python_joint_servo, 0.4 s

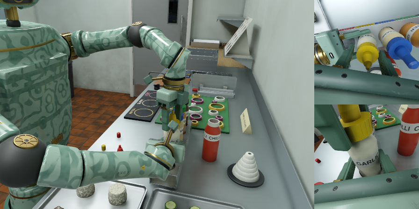R joints 79 21 -96 67 -29 46 -109, 551 55 967, 0 95 -30, 100 0 -1, 52. L joints 109 12 -105 71 136 -99 64, 549 53 1042, 0 0 -100, 39 92 0, 57. Torso joints 341. Base. Camera 666 -598 1387, -23 89 -39, 97 26 2
right.servo_j([1.376, 0.366, -1.681, 1.161, -0.507, 0.809, -1.900])
right.gripper.move(0.052)
left.servo_j([1.908, 0.202, -1.838, 1.238, 2.378, -1.724, 1.111])
left.gripper.move(0.057)
torso.move(0.341)
base.move(0.000, 0.000, 0.000)

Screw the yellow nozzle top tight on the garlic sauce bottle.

right.servo_j([1.377, 0.367, -1.682, 1.162, -0.507, 0.808, -1.899])
right.gripper.move(0.047)
left.servo_j([1.984, 0.177, -1.970, 1.238, 2.452, -1.621, 1.714])
